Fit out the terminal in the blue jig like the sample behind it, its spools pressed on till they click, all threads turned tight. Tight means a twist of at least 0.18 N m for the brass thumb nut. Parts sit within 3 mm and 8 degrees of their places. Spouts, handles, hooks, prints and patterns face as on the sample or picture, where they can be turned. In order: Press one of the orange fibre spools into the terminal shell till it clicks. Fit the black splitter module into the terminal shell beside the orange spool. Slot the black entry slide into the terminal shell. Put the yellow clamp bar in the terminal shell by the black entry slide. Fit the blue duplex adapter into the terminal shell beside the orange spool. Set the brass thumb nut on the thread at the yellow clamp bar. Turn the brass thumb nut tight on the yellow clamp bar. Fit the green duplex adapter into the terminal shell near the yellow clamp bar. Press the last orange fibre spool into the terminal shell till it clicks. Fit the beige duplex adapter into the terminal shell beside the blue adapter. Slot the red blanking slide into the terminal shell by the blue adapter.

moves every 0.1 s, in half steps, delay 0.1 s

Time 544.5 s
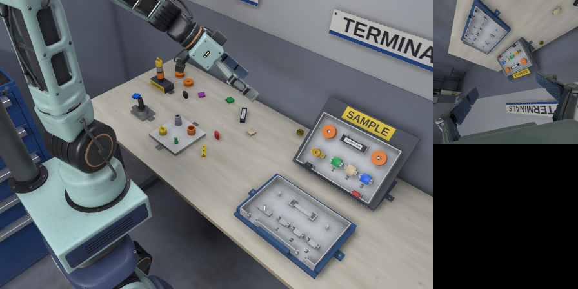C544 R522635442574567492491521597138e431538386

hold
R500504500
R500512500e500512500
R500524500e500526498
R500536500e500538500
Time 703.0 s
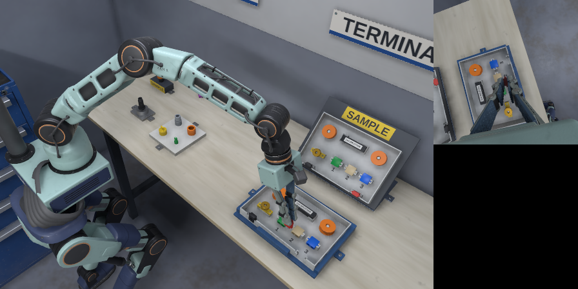C544 R548700386522594476427499432010e455615445

R532524431500494498500
R520538454
R511536482
R503524495
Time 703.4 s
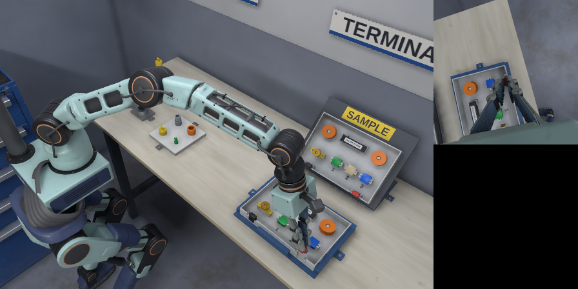C544 R554707373523595477429500430010e462628432

R502510500
R500504502
hold
R500500500500498500500
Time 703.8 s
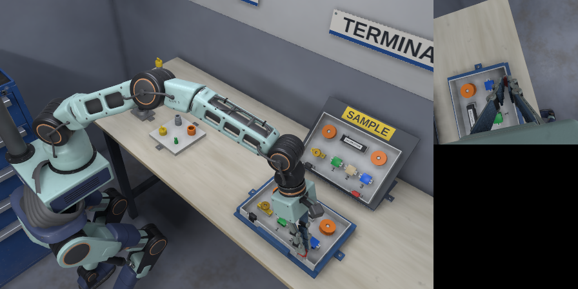C544 R554709372523594476429500430010e462629432

hold
hold
hold
R500504500
R500508500
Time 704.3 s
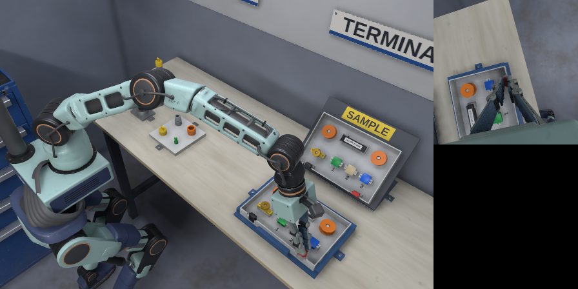C544 R554709372524594476430500429010e462629432

R502510498
R502508498
R502510500
R500514500
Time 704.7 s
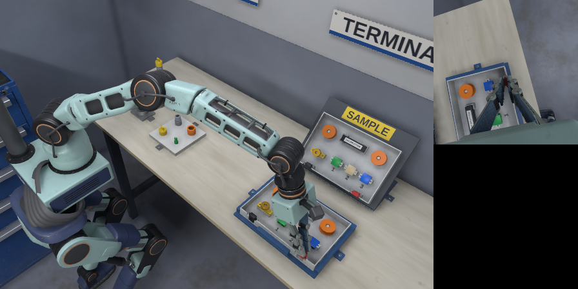C544 R555711372524594477430500429010e463630431

R500518500
R500516500
hold
hold
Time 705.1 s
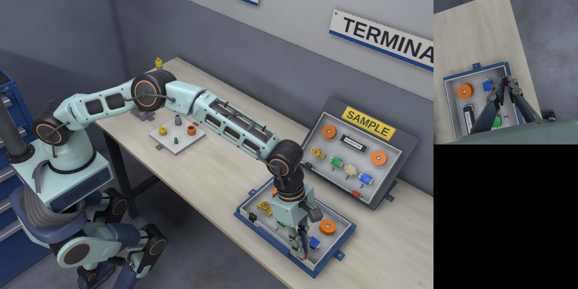C544 R555713372524594476430500429010e463631432

hold
R500508500
R500512500
R500514500
R500512500
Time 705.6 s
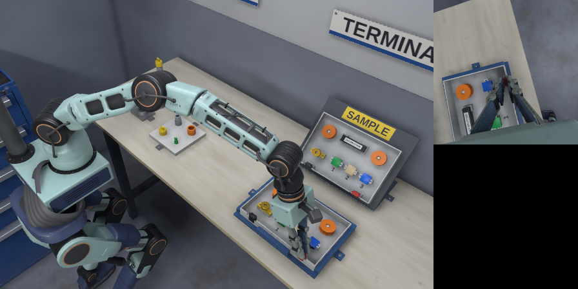C544 R555714372524594476429500429010e463631432

R500512500
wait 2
R500506500
R500502500500500500510
R500500500500500500508
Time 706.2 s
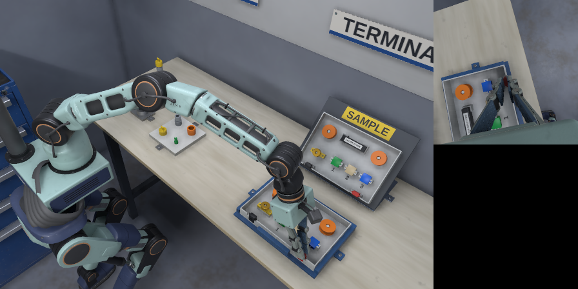C544 R555715372524594476430500429010e463631432

hold
hold
R500498500
R500486500
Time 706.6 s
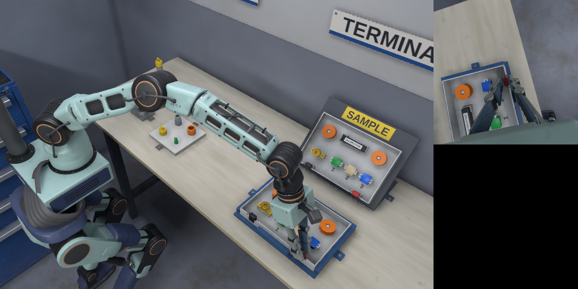C544 R555715372524594476430500429019e463631432

R500472500500498500540
R500454500500490500540
R500440500500482500540
R500430500500474498540
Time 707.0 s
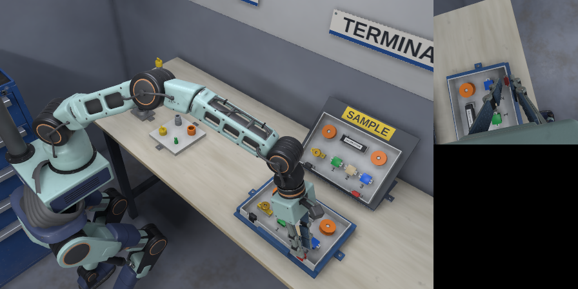C544 R555709372524594477432500427029e462629431

R500432500500470498500
R502436500500470498500
R500442500500474498500
R500458500500480498500
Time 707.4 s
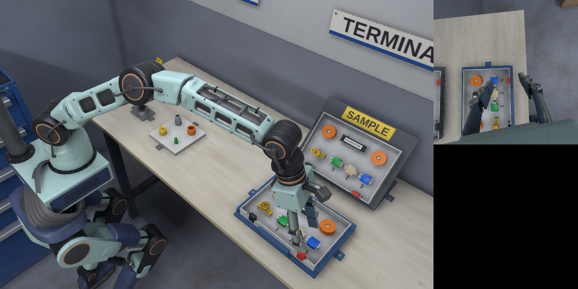C544 R555694372530594482449500414069e457622428

R500474500498488498500
hold
R500498502500498500500
R502500500
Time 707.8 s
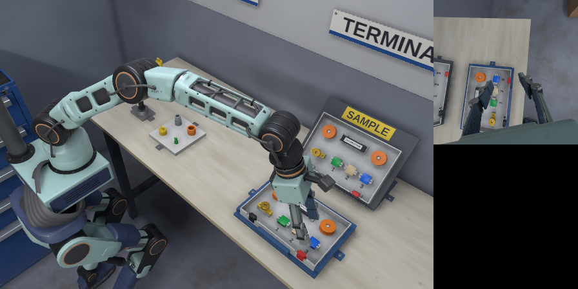C544 R555687372533593484458500409068e455620427

hold
hold
hold
hold
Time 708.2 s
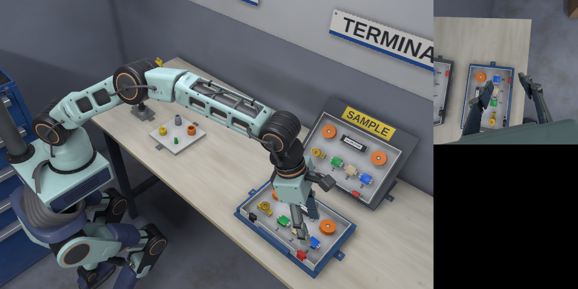C544 R555687372533593485458500409069e455620426

hold
hold
hold
hold
